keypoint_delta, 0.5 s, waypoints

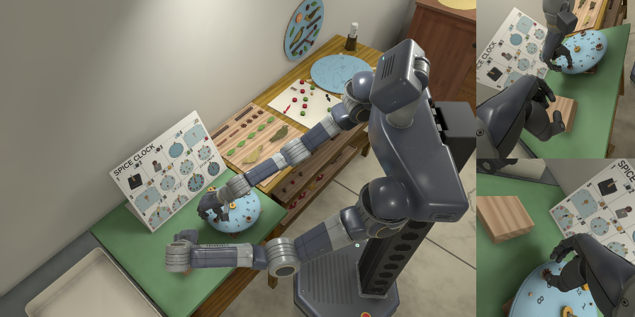R -179 1219 715, 0 100 0, -98 0 21, 28, tips 15 25 125, 23 69 125, 7 69 125, -10 40 66, -22 39 59. L -216 1139 540, 0 100 0, 6 0 -100, 9, tips 17 -30 106, 18 -64 108, 7 -44 74, -10 -40 66, -21 -39 60. Base. Camera 1296, -5 77 63, 100 7 0

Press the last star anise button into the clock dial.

R494519502500500499500500499t500500500i500500500m500500500r500500500l500500500 L501500500500499496499499505t500500500i500500500m500500500r500500500l500500500 B500500500
